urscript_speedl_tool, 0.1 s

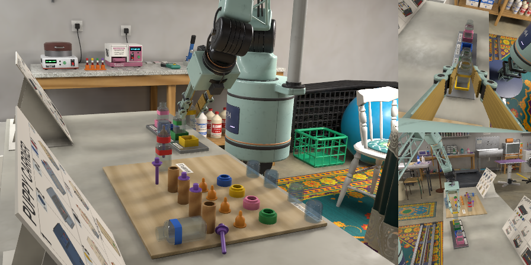R -18 289 1320, -30 70 64, 91 0 42, 37. Base. Camera 418, 1 26 96, 100 -3 0

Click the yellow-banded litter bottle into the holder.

speedl(in_tool([-0.028, 0.002, 0.022, 0.00, 0.00, 0.00]), a=5)
rq_move(216)
set_base([0.000, 0.000, 0.00])
